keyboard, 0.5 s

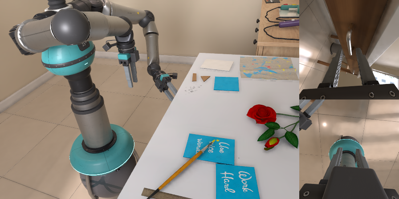R -122 457 824, 0 100 1, -39 1 -92, 32. L 53 589 859, 41 27 -87, 33 -94 -14, 32. Camera 642, -6 55 83, 99 12 0

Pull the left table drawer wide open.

L> d15 f8 s33
